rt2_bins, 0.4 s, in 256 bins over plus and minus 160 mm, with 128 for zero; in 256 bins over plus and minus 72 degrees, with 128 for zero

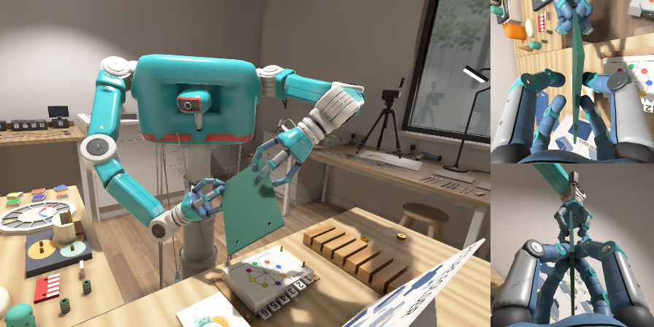R 460 49 222, 32 70 64, 84 -52 14, 6, tips 0 -10 120, 9 0 119, 0 9 119, -10 0 119. L 534 128 282, -9 -68 -73, -88 40 -27, 28, tips 0 21 123, 20 0 123, 0 -20 123, -21 0 123. Base. Camera 1086 -28 477, -94 20 -29, 19 98 5

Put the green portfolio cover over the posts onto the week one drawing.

0 128 128 128 128 128 128 255 128 133 124 122 128 122 128 121 122 134 128 122 129 137 138 128 128 128 199 128 127 128 128 128 128 128 128 128 129 128 128 128 128 128
